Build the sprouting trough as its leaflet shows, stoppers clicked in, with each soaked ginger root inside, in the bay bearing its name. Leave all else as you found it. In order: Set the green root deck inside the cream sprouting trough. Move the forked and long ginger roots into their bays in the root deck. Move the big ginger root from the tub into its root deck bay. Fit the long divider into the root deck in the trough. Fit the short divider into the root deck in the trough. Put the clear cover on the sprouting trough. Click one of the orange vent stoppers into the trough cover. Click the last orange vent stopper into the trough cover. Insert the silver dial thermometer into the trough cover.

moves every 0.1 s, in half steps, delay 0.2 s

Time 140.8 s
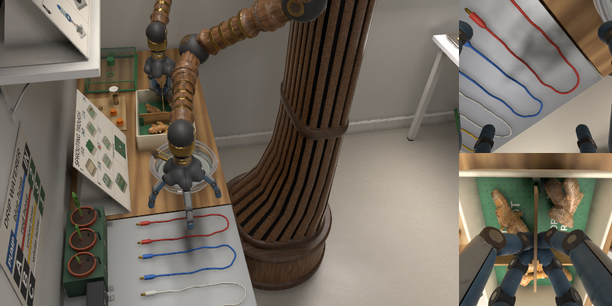C545 R438814656501600500581500441003t500488677i511501677m501511677r490499677e458706751 L472807500500600500479500598196t500610679i610500679m500390679r390500679e478730603

Rt506526481
Rt506526481m484460464
Rt506526481
R504500498506500499500t506526481
R505502497513500503500t506526481
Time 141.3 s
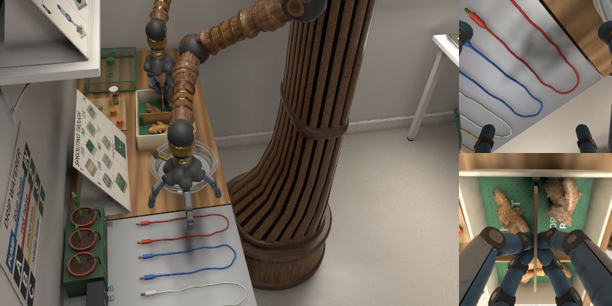C545 R438813656501600500581499441003t500488677i511501677m500511677r490499677e457705751 L472807500500600500479500598196t500610679i610500679m500390679r390500679e478730603

R504502495513500503500t506526481
R505502497t506526481
R503504500t506526481
R502508501t506526481
R503510500t506526481
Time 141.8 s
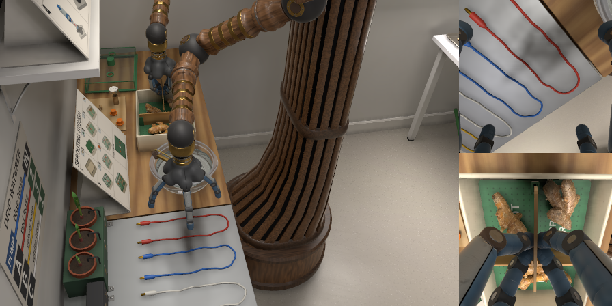C545 R439814656500600507580504441003t500488677i511501677m500511677r490499677e454706747 L472807499500600500479500598196t500610679i610500679m500390679r390500679e478730603

R502510497t506526481
R501508498t506526481
R503510500t506526481
R504512498t506526480
R501496498t506527480
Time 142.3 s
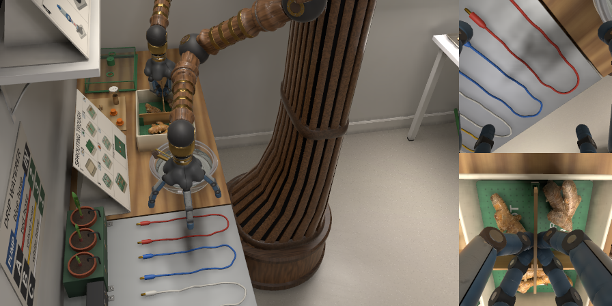C545 R438816656500600507580504441003t500488677i511500677m501510677r490499677e454707747 L472807500500600500479500598196t500610679i610500679m500390679r390500679e478730603

R501490498t507526481i458482461
Rt507526481
Rt507526480
Rt507526480
Rt507526480
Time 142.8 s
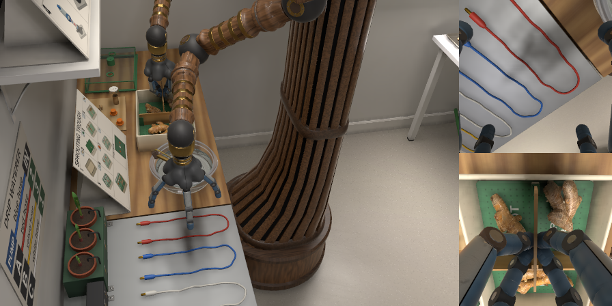C545 R438816656500600507580504441003t500488677i511500677m500511677r490499677e454707746 L472807500500600500479500598196t500610679i610500679m500390679r390500679e478730603

Rt507526481
Rt507526481
Rt507526480
R501498498t507526480
Rt507526480
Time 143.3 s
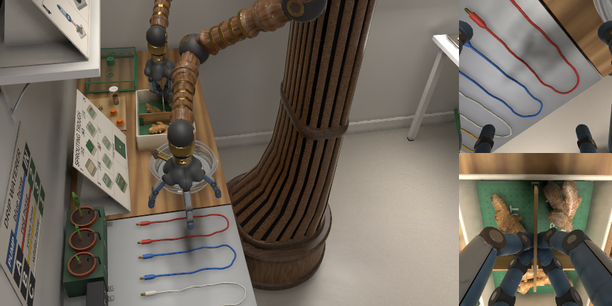C545 R438816656500600507580504441003t500488677i511500677m500511677r490499677e454707746 L472807500500600500479500598196t500610679i610500679m500390679r390500679e478730603

R502498497t507526480
Rt507526480
Rt507526480m483460464
R504500498t507526480
R506498499t507526480
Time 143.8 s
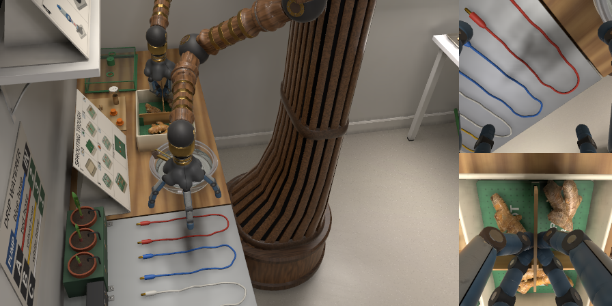C545 R438816656500600507580504441003t500488677i511500677m500511677r490499677e454707746 L472807500500600500479500598196t500610679i610500679m500390679r390500679e478730603

R506498499t507526480
Rt507526480
Rt507526480
R503498500t507526480
Rt507526480
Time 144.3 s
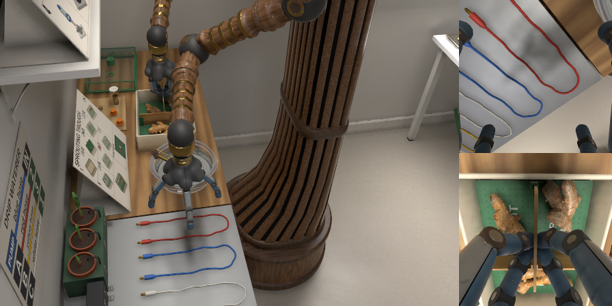C545 R439816656500600507580504441003t500488677i511500677m500511677r490499677e454707746 L472807500500600500479500598196t500610679i610500679m500390679r390500679e478730603

Rt507526480
R501500498t507526480
Rt507526480
R501498498t507526480
Rt507526480r536520469
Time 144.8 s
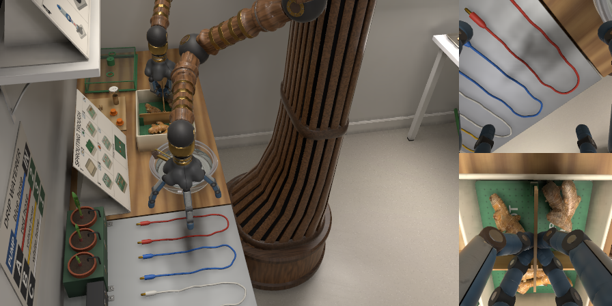C545 R439816656500600507580504441003t500488677i511500677m500511677r490499677e454707746 L472807500500600500479500598196t500610679i610500679m500390679r390500679e478730603

Rt507526480
Rt507526480
R500498500t507526480
R498500499t507526480
R498500499t507526481
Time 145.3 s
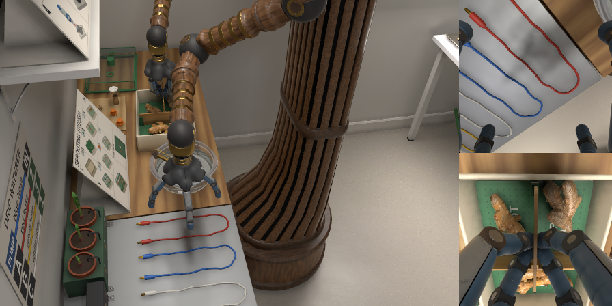C545 R438816656500600507580504441003t500488677i511500677m500511677r490499677e454707746 L472807500500600500479500598196t500610679i610500679m500390679r390500679e478730603

R500498497t507526481
R501498496t507526481
R504498495t507526481
R505500497t507526481
R507500498t507526481
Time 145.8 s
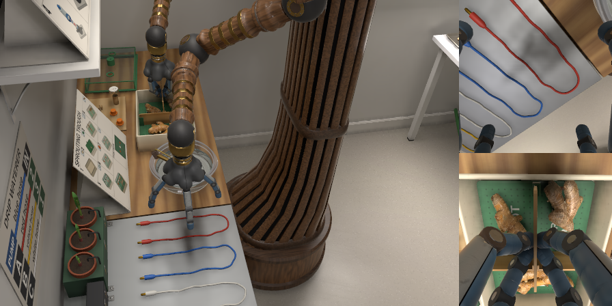C545 R438816656500600507581504441003t500488677i511500677m501511677r490499677e454707746 L472807500500600500479500598196t500610679i610500679m500390679r390500679e478730603

R507500498t507526480
R507500501t507526480
Rt507526481
R506498502t507526481
R503498502t507526481
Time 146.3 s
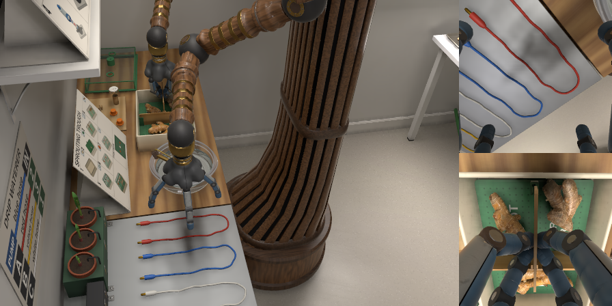C545 R439817656500600507581504441003t500488677i511500677m500511677r490499677e454707746 L472807500500600500479500598196t500610679i610500679m500390679r390500679e478730603

R500500503t507526481
R499500502t507526480
R498498499t507526480
R497498498t507526481
Rt507526481m482460464
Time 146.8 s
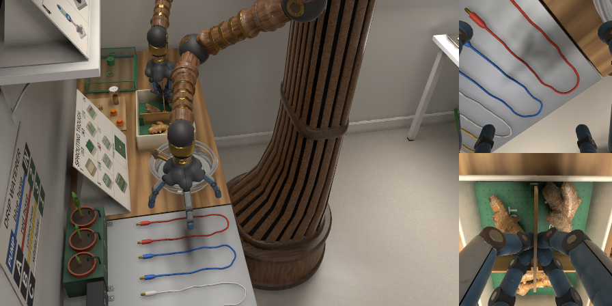C545 R439817657500600507580504441003t500488677i511500677m500511677r490499677e454707746 L472807500500600500479500598196t500610679i610500679m500390679r390500679e478730603

R500500497t507526481
R499500494t507526480
Rt507526480
R504498495t507526481
R505500497t507526481
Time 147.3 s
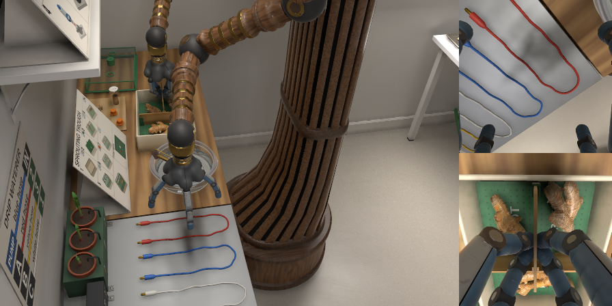C545 R438817656500600507581504441003t500488677i511500677m500511677r490499677e454707746 L472807500500600500479500598196t500610679i610500679m500390679r390500679e478730603

R507500498t507526481
R508500499t507526480
Rt507526481
R506500502t507526481
Rt507526481
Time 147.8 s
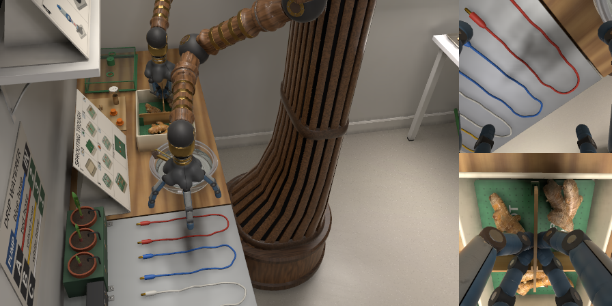C545 R439818656500600507581504441003t500488677i511500677m500511677r490499677e454708746 L472807500500600500479500598196t500610679i610500679m500390679r390500679e478730603

R503500502t507526481
R502500501t507526481
R498498499t507526481
R498498496t507526481
Rt507526481
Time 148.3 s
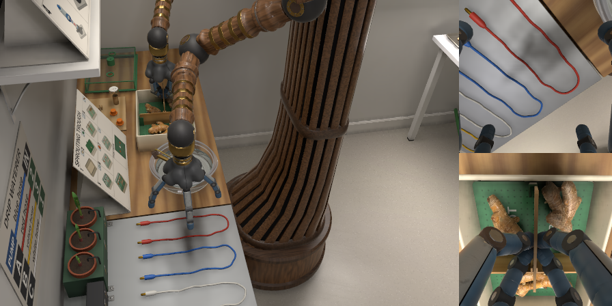C545 R439818657500600507580504441003t500488677i511500677m500511677r490499677e455708746 L472807500500600500479500598196t500610679i610500679m500390679r390500679e478730603

Rt507526481
Rt507526481
Rt507526481
Rt507526481
R501504498t507526481
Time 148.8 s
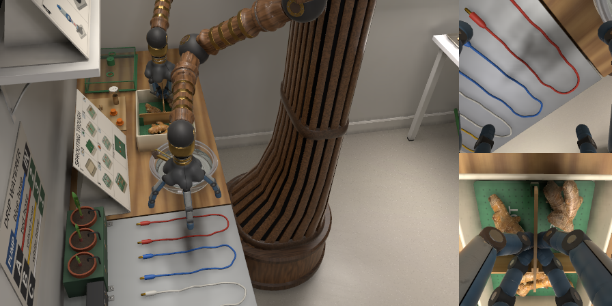C545 R438818656500600507580504441003t500488677i511500677m500511677r490499677e454708746 L472807500500600500479500598196t500610679i610500679m500390679r390500679e478730603

R501508498t507526481
R503508500t508526481
R503508500t508526481
R503510500t508526481
R503512500t508526481r537520469
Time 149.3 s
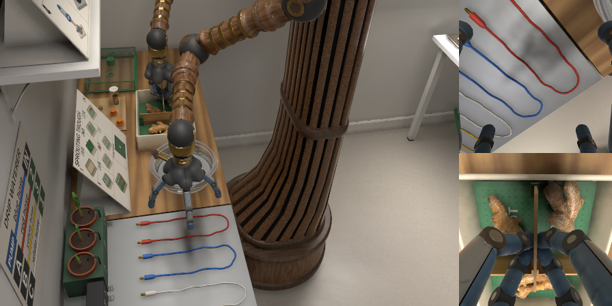C545 R438820656500600507581504441003t500488677i511501677m500511677r490499677e455709745 L472807500500600500479500598196t500610679i610500679m500390679r390500679e478730603

R501510498499500502500t508526481
R501508498t508526481
R503508500t508526481
R503510500t508526481
R501510498t508526481
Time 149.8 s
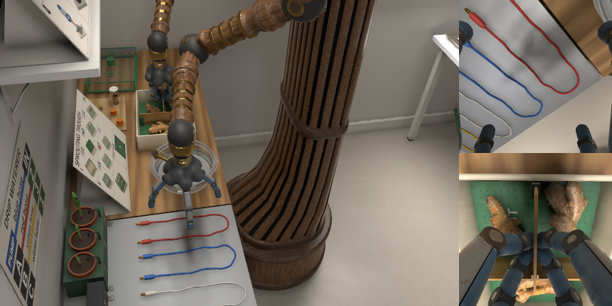C545 R438823656499600507581505441003t500488677i511501677m500511677r490499677e455711745 L472807500500600500479500598196t500610679i610500679m500390679r390500679e478730603

R501508498t508526481
R504508498t508526481
R504510498t508526481
R501510498t508526481
R501508498t508526481
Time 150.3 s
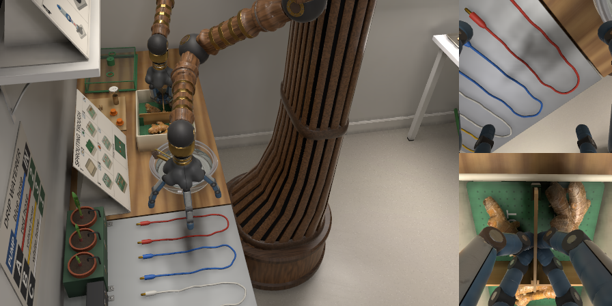C545 R438826656500600507581505441003t500488677i511501677m500511677r490499677e456712744 L472807500500600500479500598196t500610679i610500679m500390679r390500679e478730603

R501508498t508526481
R501508498t508526481
R503508500t508526481
R504508498t508526481
Rt508526481
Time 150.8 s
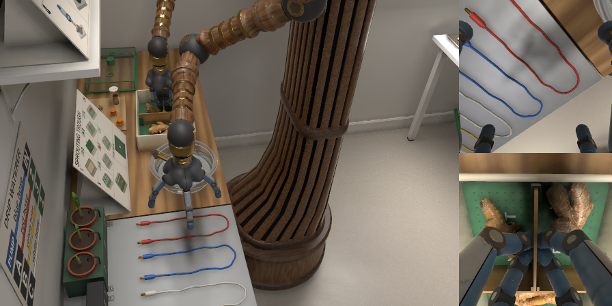C545 R438829656499600507581505441003t500488677i511501677m500511677r490499677e456714743 L472807500500600500479500598196t500610679i610500679m500390679r390500679e478730603

Rt508526481
Rt508526481
Rt508526481
R501500498t505520486i464487470m487466472r531514476
Rt502507496i487496493m496488493r511504494
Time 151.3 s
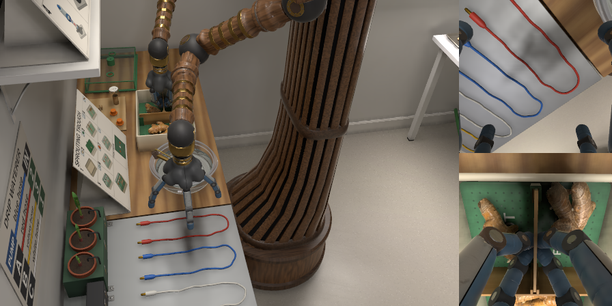C545 R438830656499600507581505441003t500488677i511500677m500511677r490499677e456714743 L472807500500600500479500598196t500610679i610500679m500390679r390500679e478730603

Rt500499500i501500500m500501500r499500500
R503500500t500499500
Rt500499499i501499499m499501499r498501499
Rt500499499i501499499m499501499r498501499
Rt500495500i506499500m499506500r493501500
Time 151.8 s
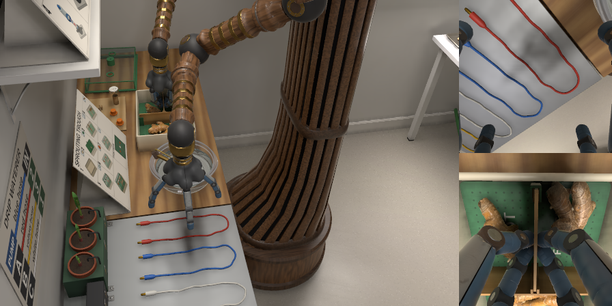C545 R438830656499600507581505441008t500486678i513501678m501513678r488498678e456714743 L472807500500600500479500598196t500610679i610500679m500390679r390500679e478730603

Rt500493501i508499500m499508501r491502501
Rt500493501i508499500m499508501
Rt500498501i504500501m500504501r496501501
Ri501500501r499501501
hold
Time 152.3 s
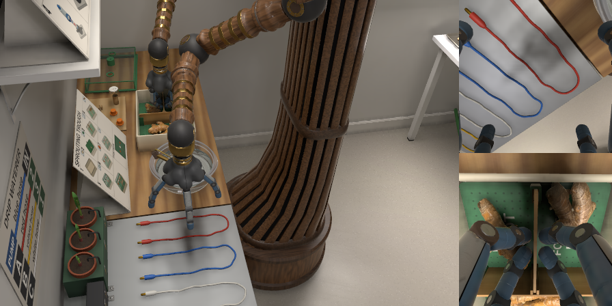C545 R438830656499600507580505441023t500478678i521500678m500521678r479499678e456714743 L472807500500600500479500598196t500610679i610500679m500390679r390500679e478730603

hold
hold
R501480498
R501460498
R501444498
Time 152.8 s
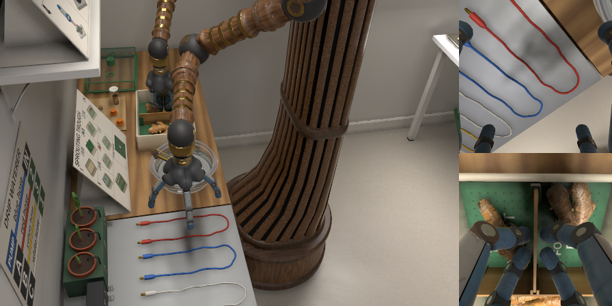C545 R438830656499600507581505441024t500479678i522500679m500522679r478500679e456714744 L472807500500600500479500598196t500610679i610500679m500390679r390500679e478730603

R496434505t500496500i503500500m500503500r497500500
R481432524t500491500i509500500m500508500r491500500
R461436546498500499500t500486500i514500500m500514500r486500500
R446450562i512500500r488500500
R437464570497500500500
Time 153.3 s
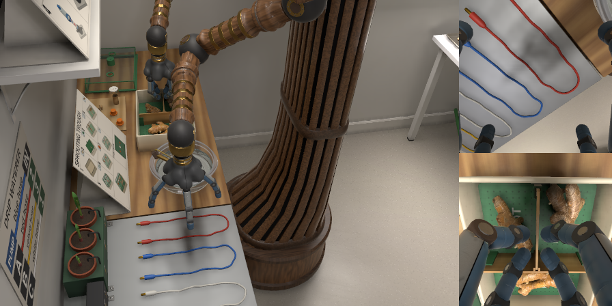C545 R435814660499600507581505441035t500472678i527500678m500527678r473500679e456702751 L472807499500600500479500598196t500610679i610500679m500390679r390500679e478730603

R434476573
R433482575498502499500
R432486573
R432488573499502502500
R433490575e510480516
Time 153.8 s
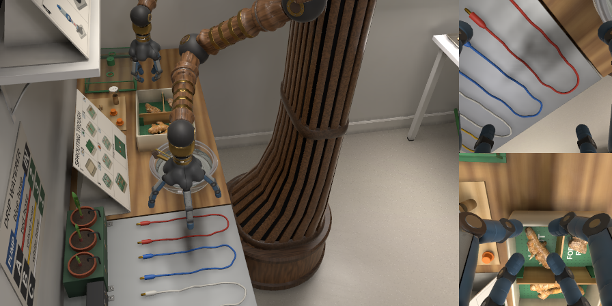C545 R417806680500600504580503440053t500464678i536500678m500536679r463500679e461692762 L472807500500600500479500598196t500610679i610500679m500390679r390500679e478730603

R435494576499500502500e507484511
R433496575497500500500e505492507
R432498576e502494504
R432500576499502502500e497500498
R433502575e495506493
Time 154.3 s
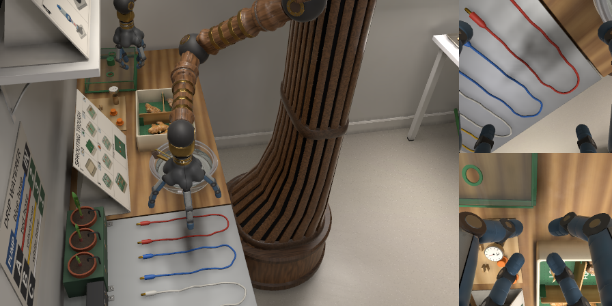C545 R398805701500600502580501440053t500464678i536500678m500536679r463500679e464687765 L472807500500600500479500598196t500610679i610500679m500390679r390500679e478730603

R433506575499502502500e493514489
R433508575e485514483
R436512572499500502500
R439514567
R451518556
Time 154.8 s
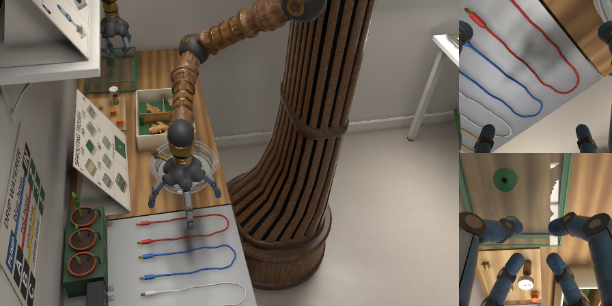C545 R380806720501600501579500439053t500464678i536500678m500536679r463500679e463689764 L472807500500600500479500598196t500610679i610500679m500390679r390500679e478730603

R462520541500502503500
R477520523
R490516513
R500508503
hold
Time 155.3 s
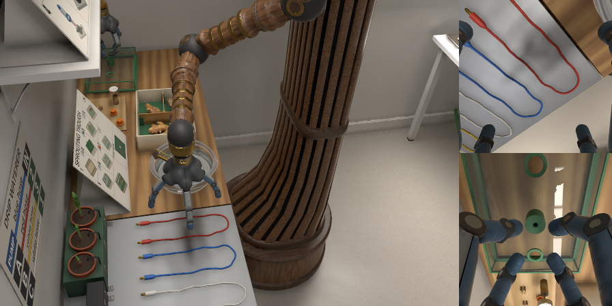C545 R367812735501600499579499438053t500464678i536500678m500536679r463500679e459695758 L472807500500600500479500598196t500610679i610500679m500390679r390500679e478730603

hold
R502498497
R501500498
R502510497e488506486
R504524498
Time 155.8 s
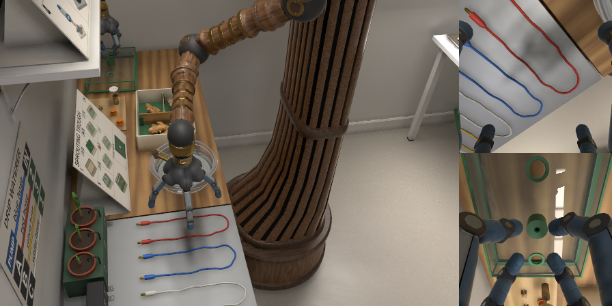C545 R367814735500600500579500438053t500464678i536500678m500536679r463500679e459697757 L472807500500600500479500598196t500610679i610500679m500390679r390500679e478730603

R504538498
R506546499
R504540498
R503530500502500501500
R502522497
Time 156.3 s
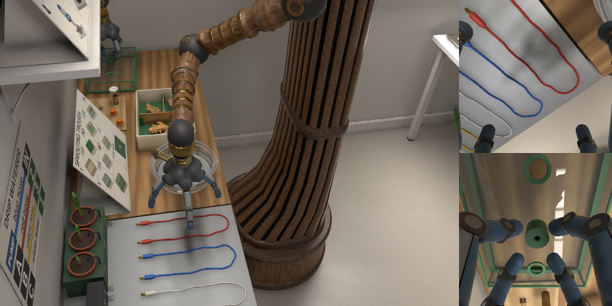C545 R367822735500600499579499438053t500464678i536500678m500536679r463500679e458701754 L472807500500600500479500598196t500610679i610500679m500390679r390500679e478730603

R504516498
R503506500
hold
hold
Rt500502500i498500500m500498500r502500500
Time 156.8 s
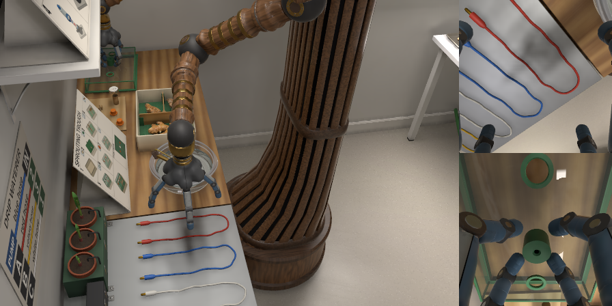C545 R367828735500600500579500438053t500464678i536500678m500536679r463500679e457706751 L472807500500600500479500598196t500610679i610500679m500390679r390500679e478730603

Rt500504500i496500500m500496500r505500500
Rm500496500
Rt500504500i496500500m500496500r505500500
Rt500504500i496500500m500496500r505500500
Rt500504500i496500500m500496500r505500500
